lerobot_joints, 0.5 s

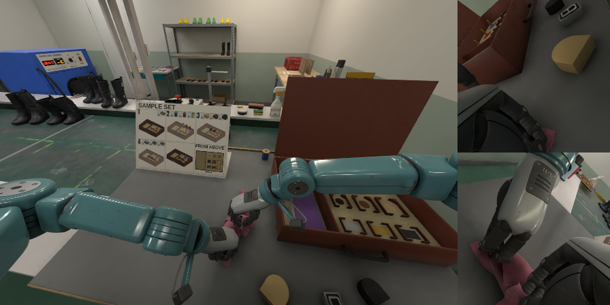R joints 97 39 -105 117 85 -40 -4, 400 -43 45, 0 0 -100, 14 99 0, 1, tips 15 41 123, 21 58 124, 4 57 125. L joints 80 34 -97 134 46 -63 43, 320 18 16, -3 7 -100, -44 90 7, 0, tips 15 -46 121, 21 -55 124, 4 -54 124. Torso joints 292. Base. Head 0 37. Camera 161 0 490, 80 0 -60, 0 -100 0
{"right_j1.pos": 97.0, "right_j2.pos": 38.9, "right_j3.pos": -104.7, "right_j4.pos": 117.2, "right_j5.pos": 84.7, "right_j6.pos": -39.8, "right_j7.pos": -4.3, "right_grip.pos": 1, "right_thumb_x.pos": 15.5, "right_thumb_y.pos": 41.4, "right_thumb_z.pos": 122.6, "right_index_x.pos": 20.6, "right_index_y.pos": 57.5, "right_index_z.pos": 124.4, "right_middle_x.pos": 4.5, "right_middle_y.pos": 57.0, "right_middle_z.pos": 124.6, "left_j1.pos": 80.3, "left_j2.pos": 33.5, "left_j3.pos": -96.7, "left_j4.pos": 134.0, "left_j5.pos": 46.1, "left_j6.pos": -63.3, "left_j7.pos": 43.1, "left_grip.pos": 0, "left_thumb_x.pos": 15.2, "left_thumb_y.pos": -46.3, "left_thumb_z.pos": 121.1, "left_index_x.pos": 20.9, "left_index_y.pos": -55.0, "left_index_z.pos": 124.1, "left_middle_x.pos": 4.1, "left_middle_y.pos": -53.8, "left_middle_z.pos": 123.6, "t1.pos": 291.6, "forward.pos": 0.0, "left.pos": 0.0, "turn_left.pos": 0.0, "pan.pos": 0.1, "tilt.pos": 37.2}

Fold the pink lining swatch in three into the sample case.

{"right_j1.pos": 97.8, "right_j2.pos": 39.2, "right_j3.pos": -104.0, "right_j4.pos": 117.6, "right_j5.pos": 85.8, "right_j6.pos": -40.6, "right_j7.pos": -4.3, "right_grip.pos": 0, "right_thumb_x.pos": 16.5, "right_thumb_y.pos": 50.3, "right_thumb_z.pos": 119.5, "right_index_x.pos": 20.2, "right_index_y.pos": 50.5, "right_index_z.pos": 121.9, "right_middle_x.pos": 4.6, "right_middle_y.pos": 53.4, "right_middle_z.pos": 122.9, "left_j1.pos": 82.6, "left_j2.pos": 33.8, "left_j3.pos": -94.8, "left_j4.pos": 135.5, "left_j5.pos": 49.8, "left_j6.pos": -64.4, "left_j7.pos": 42.6, "left_grip.pos": 0, "left_thumb_x.pos": 15.0, "left_thumb_y.pos": -42.4, "left_thumb_z.pos": 124.6, "left_index_x.pos": 20.9, "left_index_y.pos": -54.0, "left_index_z.pos": 125.1, "left_middle_x.pos": 4.1, "left_middle_y.pos": -51.8, "left_middle_z.pos": 124.6, "t1.pos": 291.6, "forward.pos": 0.0, "left.pos": 0.0, "turn_left.pos": 0.0, "pan.pos": 0.2, "tilt.pos": 37.1}
